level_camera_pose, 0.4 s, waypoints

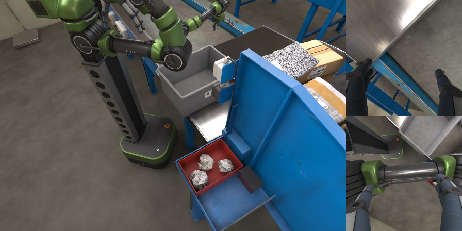R -220 343 692, 0 100 0, 95 0 -30, 126, tips 0 -75 146, 12 73 147, -12 73 147. L 315 819 1474, 42 88 23, -88 33 34, 126, tips 0 75 145, 12 -74 147, -12 -74 147. Camera 888, -8 79 61, 100 10 0
R445586423500600500595500470126t500500500i500500500m500500500 L579705619542588523412533534126t500500500i500500500m500500500

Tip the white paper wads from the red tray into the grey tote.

R444587417485598491597513478100t500517499i500482499m500482499
